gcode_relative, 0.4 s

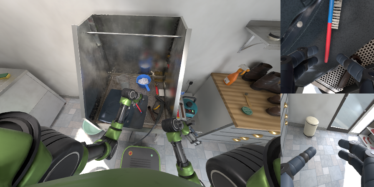R 242 -346 996, -41 -82 -40, -86 20 47, 41, tips 0 -30 145, 12 29 146, -12 28 146. L 500 58 904, 0 0 -100, 57 -82 0, 34, tips 0 26 146, 12 -25 147, -12 -25 146. Base. Head 5 55. Camera 104 6 1650, 57 5 -82, 9 -100 0

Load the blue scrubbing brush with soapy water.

T1 G91 G1 X0.0 Y0.0 Z0.0 A0.0 B0.0 C0.0 S41.7
T2 G91 G1 X0.8 Y-0.6 Z-42.8 A0.0 B0.0 C0.0 S34.3
